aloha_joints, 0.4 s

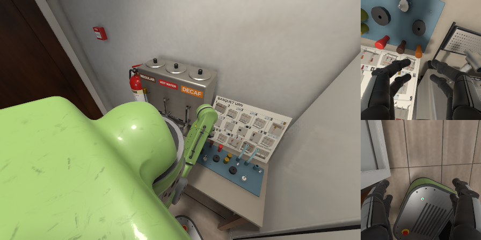R joints 0 -29 35 35 154 51 -31, 224 -234 436, -3 -15 -99, -89 -45 9, 126, tips 18 -74 147, 18 74 147, -18 74 147, -18 -74 147. L joints 27 -27 66 87 41 -130 -30, 444 410 906, 29 26 -92, -67 74 0, 42, tips 19 29 146, 18 -29 146, -18 -29 146, -18 29 146. Torso joints 661. Base. Head 58 46. Camera 74 69 1509, 37 59 -72, 85 -53 0
[0.464, -0.480, 1.160, 1.513, 0.711, -2.269, -0.531, 0.33, 0.019, 0.029, 0.146, 0.018, -0.029, 0.146, -0.018, -0.029, 0.146, -0.018, 0.029, 0.146, -0.003, -0.498, 0.608, 0.619, 2.690, 0.897, -0.549, 1.00, 0.018, -0.074, 0.147, 0.018, 0.074, 0.147, -0.018, 0.074, 0.147, -0.018, -0.074, 0.147, 0.661, 0.000, 0.000, 0.000, 1.017, 0.797]

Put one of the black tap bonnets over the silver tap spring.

[0.218, -0.457, 1.209, 1.308, 0.711, -2.312, -0.182, 0.33, 0.019, 0.028, 0.146, 0.018, -0.029, 0.146, -0.018, -0.029, 0.146, -0.018, 0.029, 0.146, -0.002, -0.497, 0.608, 0.619, 2.691, 0.897, -0.550, 1.00, 0.018, -0.074, 0.147, 0.018, 0.074, 0.147, -0.018, 0.074, 0.147, -0.018, -0.074, 0.147, 0.661, 0.000, 0.000, 0.000, 1.017, 0.797]
